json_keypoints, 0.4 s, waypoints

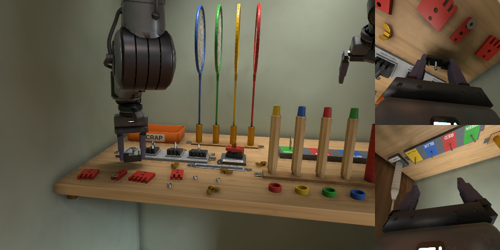R 460 -256 268, 57 -8 -82, 16 99 2, 94. L 329 394 37, 0 0 -100, -42 91 0, 52. Base. Camera -450 80 318, 96 18 -22, 19 -98 1
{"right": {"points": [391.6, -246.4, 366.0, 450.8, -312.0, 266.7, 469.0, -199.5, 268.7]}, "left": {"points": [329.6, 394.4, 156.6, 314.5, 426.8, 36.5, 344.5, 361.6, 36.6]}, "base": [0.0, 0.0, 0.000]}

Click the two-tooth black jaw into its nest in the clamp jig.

{"right": {"points": [392.1, -246.3, 366.1, 451.2, -311.9, 266.9, 469.5, -199.4, 268.9]}, "left": {"points": [380.1, 415.9, 170.1, 354.4, 434.2, 50.2, 405.3, 398.6, 49.9]}, "base": [0.1, 0.0, 0.000]}
